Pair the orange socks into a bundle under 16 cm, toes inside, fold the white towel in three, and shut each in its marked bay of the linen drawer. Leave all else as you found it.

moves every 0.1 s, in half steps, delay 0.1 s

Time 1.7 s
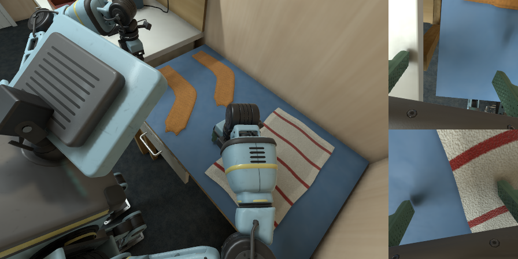C558 R535646317500600500557500418110e530603240 L445631409500600501556500417110e371598415

hold
R500496500 L500496500
R500486500e501508502 L500486500e505506504
R500474500e499508506 L499474498e508504504
R500464500e498498507 L499464498e508494504
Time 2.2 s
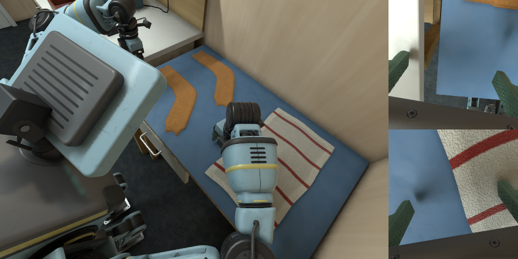C558 R535644317500600500557500418110e530604240 L445629409500600500556500417110e372599415

R499456498e495486506 L500456500502500499500e508484501
R500446500502500499500e493480508 L500448500e510478500
R500446500e493476508 L500448500e512474499
R500450500e493472508 L500450500e510470497
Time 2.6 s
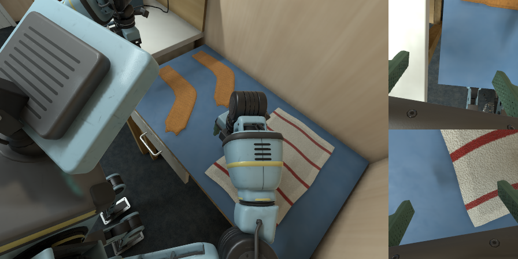C558 R535633317501600501557500418110e529601242 L445618409501600501556500417110e374596415

R500462500e495474506 L500462500e506472498
R500470500e495478506 L500468500e504476499
R500464500e494474505 L501462502e506472498
R501454502e493468508 L501454502e505466496
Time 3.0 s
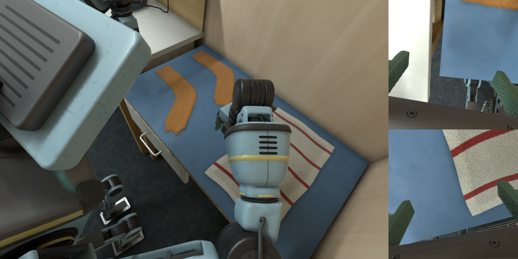C558 R535623317501600501557500418110e528594243 L445608409501600501556500417110e376588415

R500460500e493472508 L500462500e503468498
R500462500499500498500e494472505 L500464500e500464497
R500458500e494468505 L500458500e499456496
R500462500e494472505 L500462500e499460496
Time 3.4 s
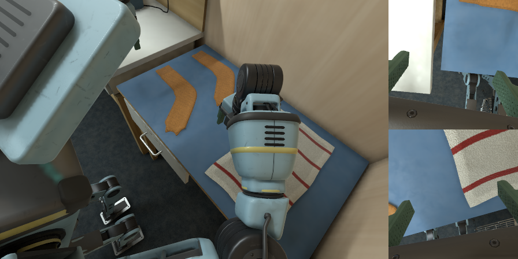C558 R535615317501600500557500418110e527589244 L445600409501600501556500417110e376583414

R500464500e494474505 L500462500e500462497
R501458502e492470506 L500456500e499458496
R500456500e492468506 L500456500e499456496
R500458500e492472506 L500460500e499458496
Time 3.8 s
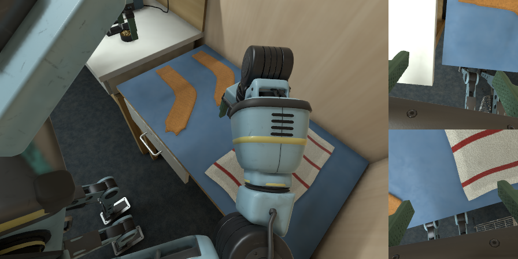C558 R535606317501600500557500418110e525583245 L445591409501600501556500417110e376573413

R500466500e492478506 L500468500e499464496
R500474500e491480504 L500472500e499468496
R500484500498500501500e491482502 L501482502e498472497
L501494502498500501500e496484498
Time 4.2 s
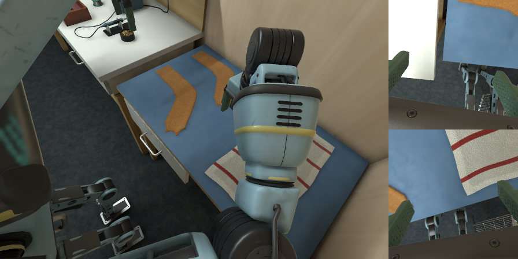C558 R535599317501600500557500418110e523576247 L445584409501600501556500417110e375564412

R500504500 L500504500
hold
hold
hold
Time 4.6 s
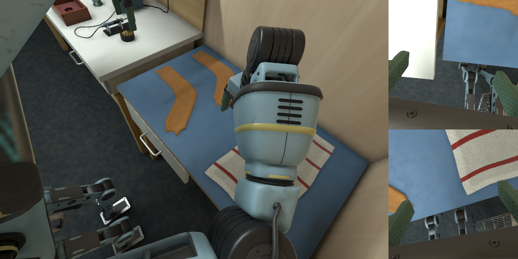C558 R535600317500600500557499418110e523576247 L445585409500600500556500417110e375563412

L552496456476494478487e507496500
L604492412450488457474e517508500
L618478391436484451500e523520500
L609460388430480453481e518530501
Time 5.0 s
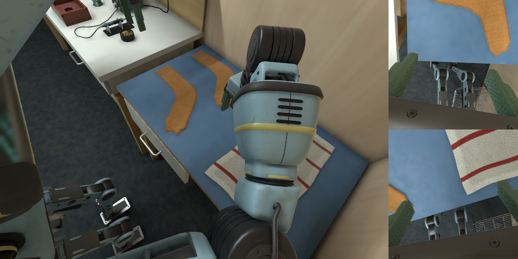C558 R535600317501600500557499418110e523576247 L462583394524593473558463427084e379565412

L598436391420474457500e516534501
L590418397412472463483e508540501
L582398413404466469500
L572388436399464476488
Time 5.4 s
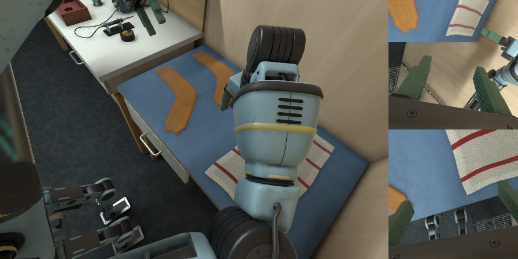C558 R535600317501600500557499418110e523576247 L480569375552558438552421469054e381571412

L563384467395462484500
R500500500 L560392500394462492500
L559406535393462498500
L561422567392460503500
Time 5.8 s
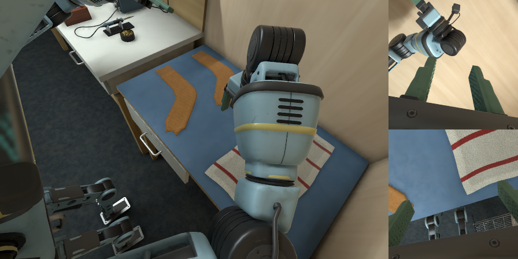C558 R535600317501600500557499418110e523576247 L495544371577495436541427555045e384582412

L562446596393458511500
R498502501500498500492 L559472616395458514500
R490516513500488500500e498500501 L557502632396458515500
R480532527501476502490e498496507 L552528639400458517500
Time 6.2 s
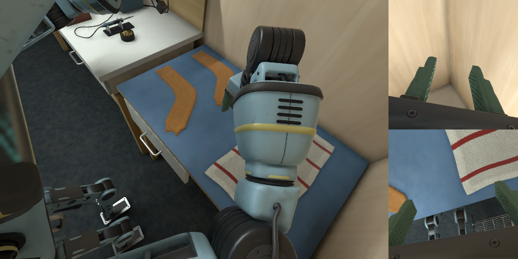C558 R534600317501600500558500419102e523576247 L506536391591469472524483596045e384582411

R477540532501470502500e497494510 L546556641404456519500e506456501
R476540531500470500492e497494512 L535576636411456522500e514462499
R474540532500470500500e495496514 L527598625414456525500
R476540531500472500492e495496516 L517612612416456525500
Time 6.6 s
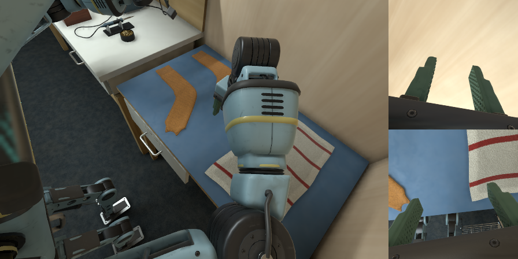C558 R529609324500600500574500433085e522575249 L515549420596480520492550586045e386575411

R476540531500472500500e493502520 L506626598418454527500
R476540531500472500491 L496638581419456529500
R478538531500470500500 L483642558420456530500
R477540530501470502492 L473650538422454533500
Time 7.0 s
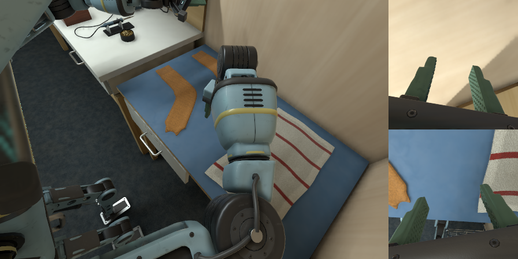C558 R524617330500600500587500450068e520576254 L516576439584521550458584535045e392571410

R476540531501470502500 L463652510422454536500
R476540531500472500492 L453650488424456539500
R477542532500472500500 L441640464427458543500e538512487
R477540532500472500492 L432626443429460546500e535512486
